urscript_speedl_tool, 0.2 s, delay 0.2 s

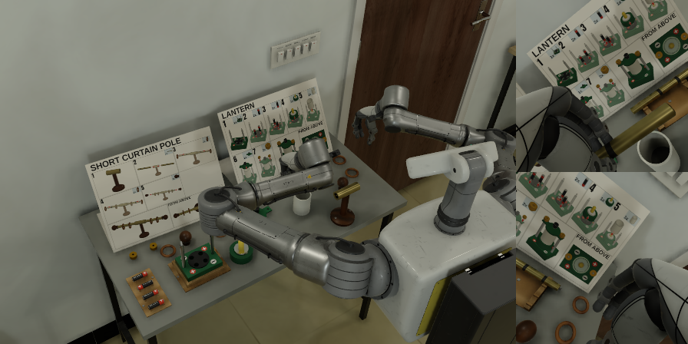R 383 1237 1499, 5 100 -7, -49 8 87, 34, tips 14 25 134, 26 76 136, 6 76 136, -11 43 71. L 135 1266 1310, 2 100 -2, 53 -2 -85, 13, tips 16 -36 134, 25 -66 135, 7 -66 135, -11 -47 60. Base. Camera 1441, 1 68 73, 100 -1 0

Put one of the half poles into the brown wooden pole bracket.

speedl(in_tool([0.180, 0.143, 0.118, 0.08, -0.01, -0.07]), a=5) # right
rq_move(171) # right
set_thumb([0.000, 0.000, 0.000]) # right
set_index([0.000, 0.000, 0.000]) # right
set_middle([0.000, 0.000, 0.000]) # right
set_ring([0.000, 0.000, 0.000]) # right
speedl(in_tool([0.003, 0.148, 0.081, 0.07, 0.00, 0.00]), a=5) # left
rq_move(255) # left
set_thumb([0.000, 0.000, 0.000]) # left
set_index([0.000, 0.000, 0.000]) # left
set_middle([0.000, 0.000, 0.000]) # left
set_ring([0.000, 0.000, 0.000]) # left
set_base([0.000, 0.000, 0.00])
